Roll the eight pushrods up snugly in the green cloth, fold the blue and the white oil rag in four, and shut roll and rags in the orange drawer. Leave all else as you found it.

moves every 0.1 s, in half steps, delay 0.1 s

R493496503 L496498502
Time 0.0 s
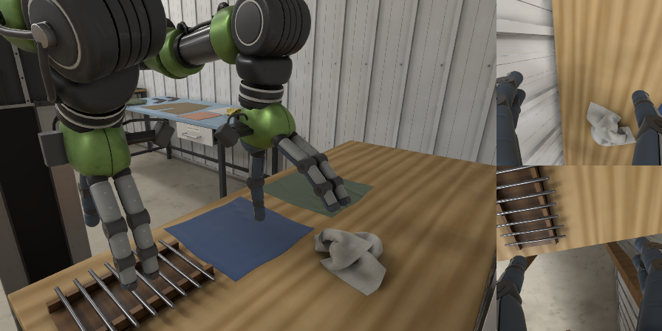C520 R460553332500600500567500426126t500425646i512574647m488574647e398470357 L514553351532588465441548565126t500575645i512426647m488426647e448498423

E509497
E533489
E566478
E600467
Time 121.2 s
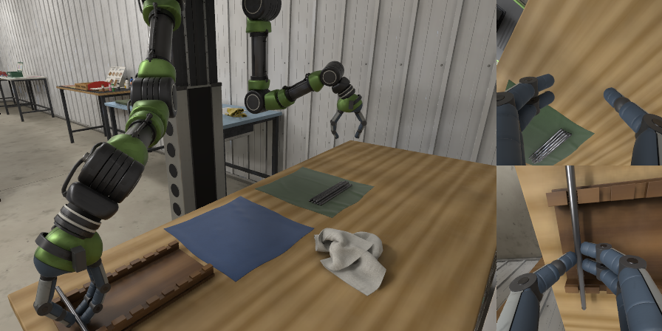C520 R430601352493599492568510572003t500489645i512509646m488509646e440529454 L593577546500600500599500486060t500539646i512462647m488462647e510552597

hold
hold
R499494504
R500488503
R504476505
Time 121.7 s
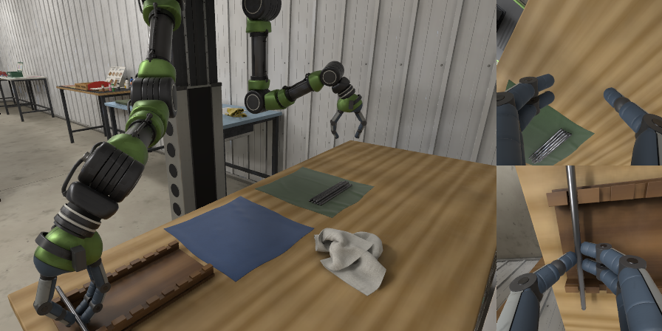C520 R430600352493599492568510572003t500489645i512510647m488509646e440529454 L593577546500600500599500486060t500539646i512462647m488462647e510552597

R508464509500498500500
R520452520503494500500
R535444533504488498500
R556442549505482496500
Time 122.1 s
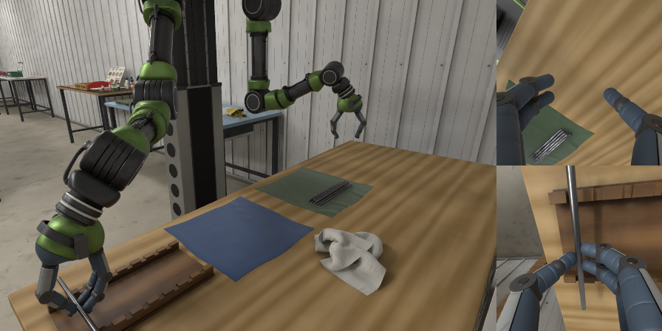C520 R431595353493600493567510573003t500489645i512510647m488509646e441531456 L593577546500600500599500486060t500539646i512462647m488462647e510552597

R572444564505478496500
R588456576504476498500
R597470584504474498500
R603480589504472498500
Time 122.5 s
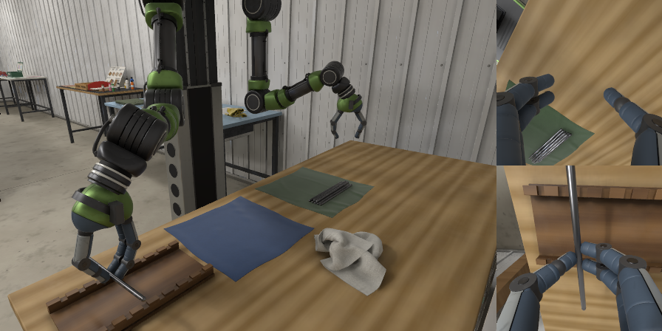C520 R443587363496600494558507581003t500489645i512510647m488509646e443537465 L593577546500600500599500486060t500539646i512462647m488462647e510552597

R605486590504472498500
R606488592503472500500
R606490592503472500500
R606490592503472500500
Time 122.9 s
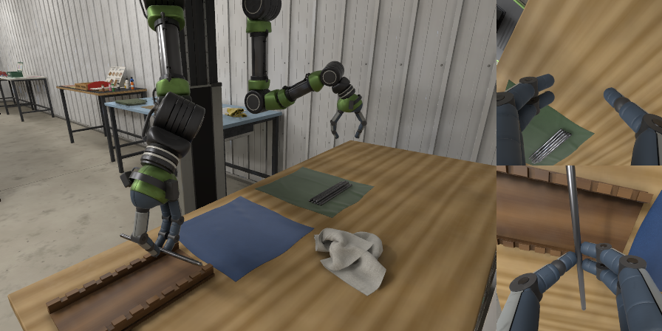C520 R460585377497600495545506589003t500489645i512510647m488509646e447543476 L593577546500600500599500486060t500539646i512462647m488462647e510552597

R605490590504474498500
R605490590504474498500
R605490590504474498500
R605492590503472500500
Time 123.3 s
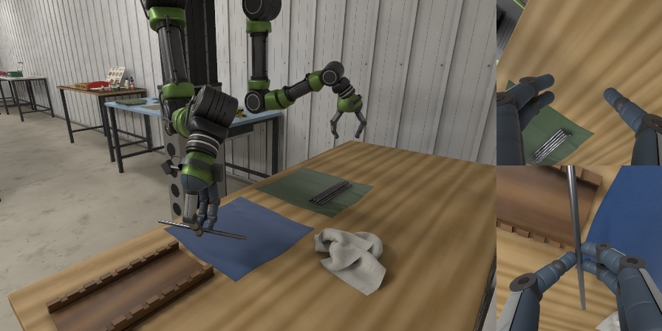C520 R477584391498600496531504595003t500489645i512510647m488509646e449547486 L593577546500600500599500486060t500539646i512462647m488462647e510552597

R605490590503472500500
R605490590504472498500
R605490590504474498500
R603490592504474498500
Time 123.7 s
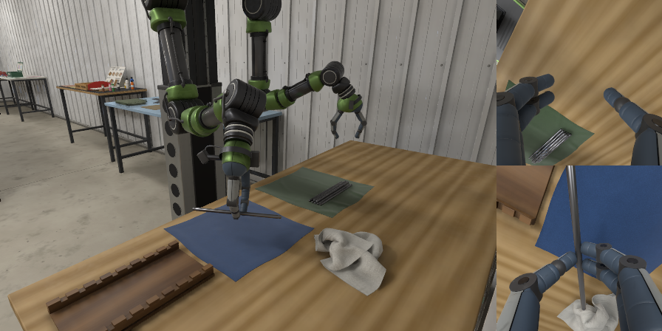C520 R495582406498600497516503599003t500489645i512510647m488509646e451548493 L593577546500600500599500486060t500539646i512462647m488462647e510552597

R605490590502472497500
R605490590502472497500
R605492590502472497500
R602494594503470500500
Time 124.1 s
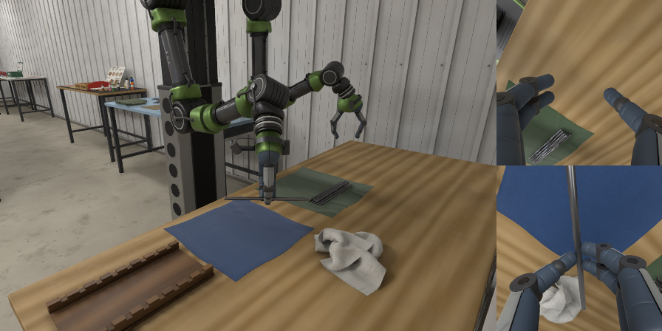C520 R512581420499600498501502600003t500489645i512510647m488509646e453549498 L593577546500600500599500486060t500539646i512462647m488462647e510552597

R601498595503468500500
R596504599503464500500
R592510601501460498500
R590514604501458498500
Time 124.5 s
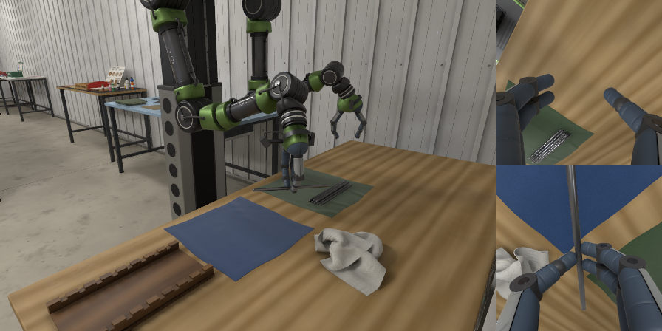C520 R528581435499600499482501598003t500489645i512510647m488509646e457549501 L593577546500600500599500486060t500539646i512462647m488462647e510552597

R586518606501456498500
R586520606501454498500
R586520606501454498500
R586520606501454498500
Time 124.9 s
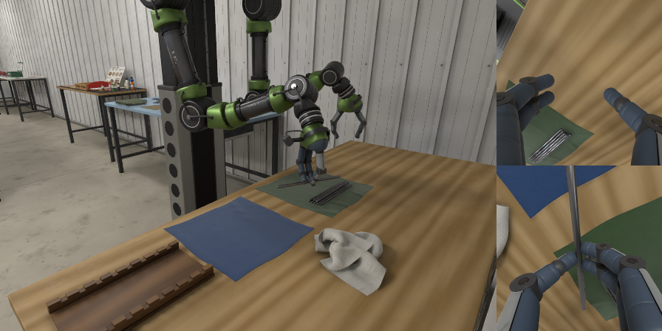C520 R543584452500600499459500591003t500489645i512510647m488509646e459549504 L593577546500600500599500486060t500539646i512462647m488462647e510552597

R584522605500454500500
R577526597500458500500
R569530589501462498500
R556536572501470498500
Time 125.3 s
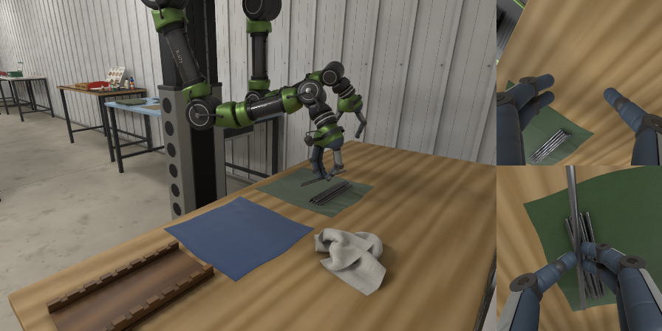C520 R556588469499600499438500578003t500489645i512510647m488509646e463548507 L593577546500600500599500486060t500539646i512462647m488462647e510552597

R542542554501476498500
R528542536
R516538522501490498500
R509526512
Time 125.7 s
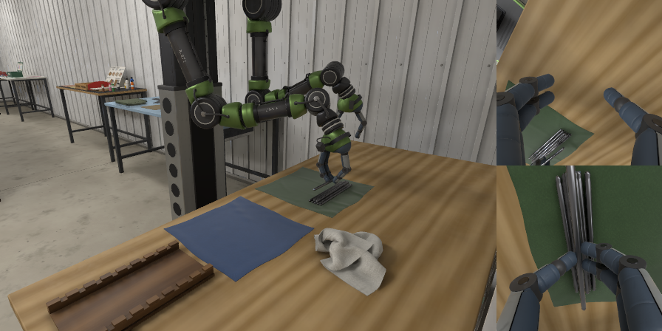C520 R563595477500600500428500570003t500489645i512510647m488509646e467547509 L593577546500600500599500486060t500539646i512462647m488462647e510552597

R504516505
hold
R497502500
R497500500
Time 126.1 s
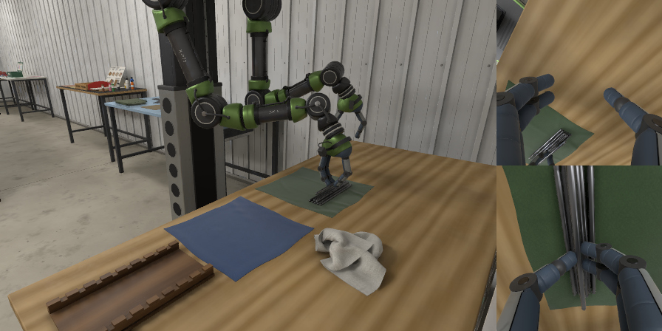C520 R564598478500600500427500568003t500489645i512510647m488509646e467547509 L593577546500600500599500486060t500539646i512462647m488462647e510552597

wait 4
R497498498
R497500498
hold
hold
